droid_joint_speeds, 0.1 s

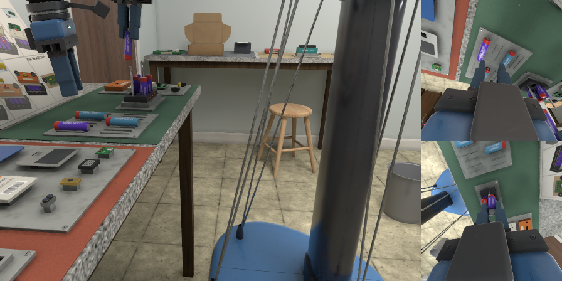R joints -31 8 99 7 -99 -53, 436 33 979, 5 18 -98, 100 -7 4, 17. L joints 4 13 76 4 -95 11, 489 229 886, -10 -8 -99, 26 -96 5, 28. Torso joints 832. Base. Camera 156 806 1001, 10 -93 -35, -99 -11 0

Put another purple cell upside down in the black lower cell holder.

[-0.10, 0.18, -0.64, -0.30, 0.11, -0.19, 0.87, 0.05, -0.01, -0.26, -0.17, 0.53, -0.70, 0.70, -0.001, 0.000, 0.000, 0.00]
